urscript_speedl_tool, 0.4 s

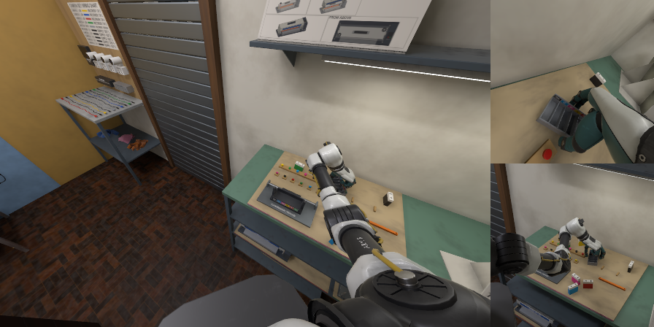R 457 631 514, 0 100 0, 99 0 -13, 65, tips 15 7 124, 23 87 126, 6 87 125, -10 40 66, -21 39 60. Base. Camera 665, 0 69 72, 100 0 0

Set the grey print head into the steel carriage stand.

speedl(in_tool([0.001, -0.003, 0.001, 0.00, 0.00, 0.00]), a=5)
rq_move(114)
set_thumb([0.000, 0.017, 0.000])
set_index([0.000, -0.014, 0.000])
set_middle([0.000, -0.018, 0.000])
set_ring([0.000, 0.000, 0.000])
set_little([0.000, 0.000, 0.000])
set_base([0.000, 0.000, 0.000])
